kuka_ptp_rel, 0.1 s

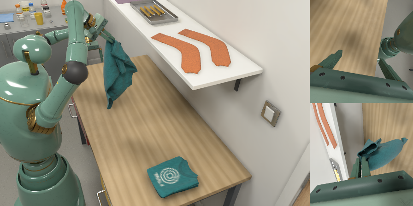R joints 159 19 -86 83 -122 123 -77, 470 -65 567, 71 0 -71, -70 -17 -70, 5. L joints 96 79 -67 104 160 -110 -19, 444 333 238, 1 -57 -82, -100 -7 4, 110. Torso joints 241. Base. Camera 163 -1237 1142, 33 71 -62, 92 -40 3

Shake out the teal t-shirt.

R: PTP_REL {A1 -3.97, A2 0.90, A3 0.96, A4 6.49, A5 -2.78, A6 -0.50, A7 5.44}
R: GRIP(0.0)
L: PTP_REL {A1 -0.08, A2 0.45, A3 0.06, A4 0.29, A5 0.11, A6 0.11, A7 -0.24}
